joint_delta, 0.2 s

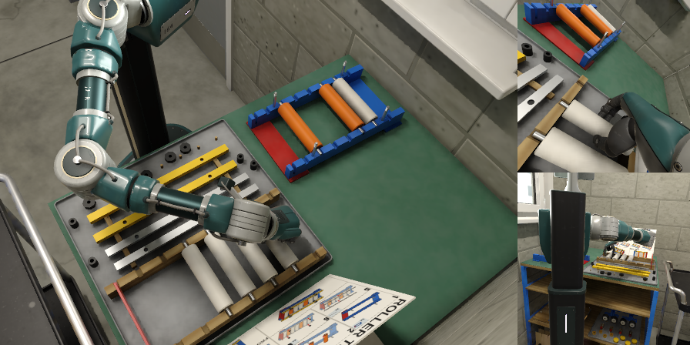R joints 71 56 -71 77 103 -70 -53, 585 -264 45, -4 -9 -100, 37 92 -10, 31, tips 15 24 124, 24 69 125, 6 70 125, -10 40 60, -21 40 55. Torso joints 637. Base. Camera 746 -657 1013, -25 45 -86, 83 55 5

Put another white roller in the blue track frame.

R499500500500500501500485t504534487i498483495m500484494r500501497l500501498 B500500500
